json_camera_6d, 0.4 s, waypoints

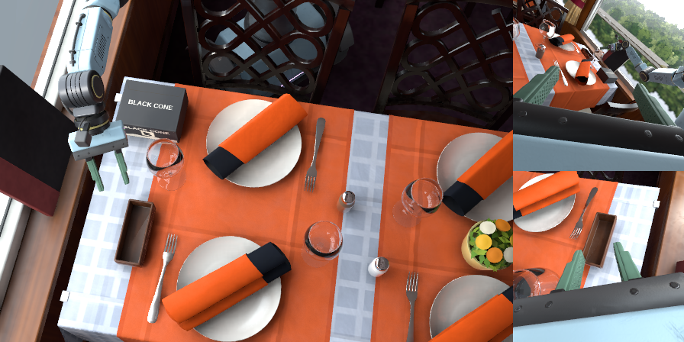R -308 22 1210, 19 89 41, -95 27 -14, 44. L 435 -451 1232, -78 60 -16, -59 -80 -11, 110. Camera 1306, 2 -34 -94
{"right": {"position": [-0.308, 0.022, 1.210], "rotation": [0.242, 0.362, -0.900, -0.951, 0.274, -0.145], "gripper": 0.044}, "left": {"position": [0.435, -0.451, 1.232], "rotation": [0.191, -0.010, -0.981, -0.592, -0.799, -0.107], "gripper": 0.110}}

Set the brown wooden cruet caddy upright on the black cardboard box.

{"right": {"position": [-0.313, 0.032, 1.212], "rotation": [0.219, 0.413, -0.884, -0.959, 0.260, -0.116], "gripper": 0.041}, "left": {"position": [0.435, -0.451, 1.232], "rotation": [0.191, -0.011, -0.981, -0.591, -0.799, -0.107], "gripper": 0.110}}
